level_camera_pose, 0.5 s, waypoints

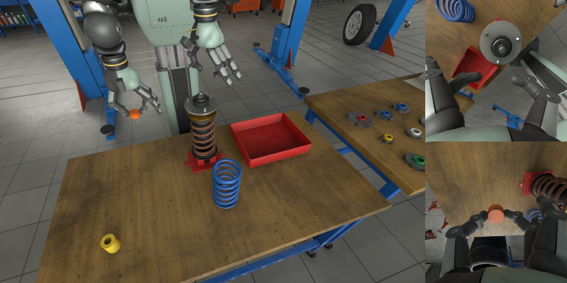R -257 371 505, 0 100 0, 95 0 31, 25, tips 0 -23 144, 23 77 145, 0 20 146, -23 77 145. L -19 283 571, 1 100 1, -78 0 63, 47, tips 0 33 129, 23 -101 130, 0 -31 130, -23 -101 130. Base. Camera 686, -1 72 70, 100 2 0
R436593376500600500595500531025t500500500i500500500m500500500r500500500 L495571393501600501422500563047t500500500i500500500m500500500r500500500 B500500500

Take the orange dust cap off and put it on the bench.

R424629373499600500595501531009t500538478i500501500m500447458r500501500 L489578390500600501427500568047i500498499r500498499
